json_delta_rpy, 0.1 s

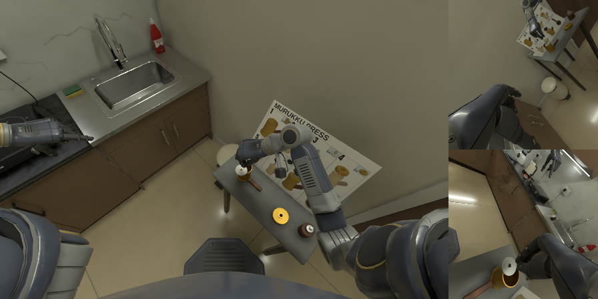R 424 -80 163, 9 1 -100, 18 98 3, 0, tips 15 43 125, 24 51 126, 6 53 125, -9 40 62, -21 39 56. L 421 491 284, 28 -1 -96, -43 89 -14, 72, tips 15 12 123, 15 -105 124, 6 -44 75, -9 -40 67, -22 -39 60. Base. Head 0 57. Camera 103 2 762, 54 0 -84, 0 -100 0

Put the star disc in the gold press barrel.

{"right": {"position": {"x": 1.0, "y": 0.1, "z": -2.4}, "rotation": {"roll": 0.0, "pitch": 0.0, "yaw": 2.0}}}
